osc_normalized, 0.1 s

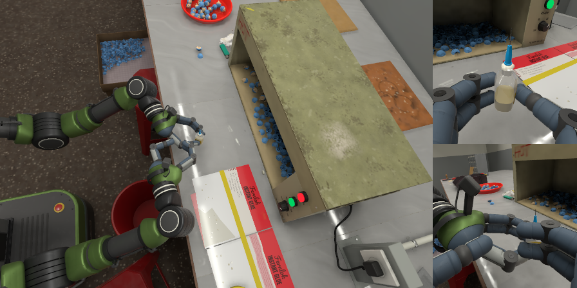R 776 75 153, 49 86 -12, 87 -50 0, 23, tips 0 -21 129, 12 20 130, -12 20 130. L 839 103 92, 81 -49 -31, -52 -86 0, 16, tips 0 17 144, 12 -16 147, -12 -16 147. Camera 745 -229 793, 19 38 -90, 96 -25 10

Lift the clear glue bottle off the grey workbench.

[0.019, 0.024, -0.011, 0.000, 0.000, 0.000, 0.63, 0.000, 0.000, 0.000, 0.000, 0.000, 0.000, 0.000, 0.000, 0.000, -0.056, 0.018, 0.007, -0.013, 0.002, -0.075, 0.99, 0.000, 0.000, 0.000, 0.000, 0.000, 0.000, 0.000, 0.000, 0.000]
